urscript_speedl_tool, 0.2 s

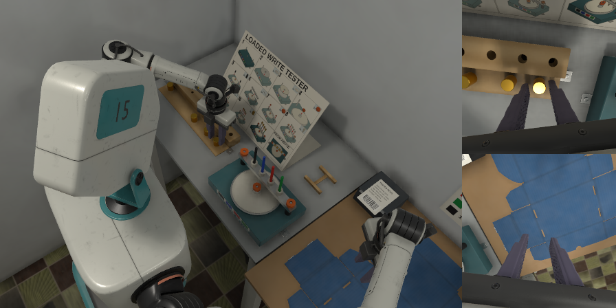R 347 956 305, 0 100 1, 11 1 -99, 40. L -28 1136 830, 0 100 0, 78 0 -62, 36. Base. Camera 1997, 2 83 56, 100 -2 0

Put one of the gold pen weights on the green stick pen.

speedl(in_tool([0.000, 0.000, 0.000, 0.00, 0.00, 0.00]), a=5) # right
rq_move(176) # right
speedl(in_tool([-0.001, -0.001, 0.048, -0.02, 0.03, 0.00]), a=5) # left
rq_move(183) # left
set_base([0.000, 0.000, 0.00])
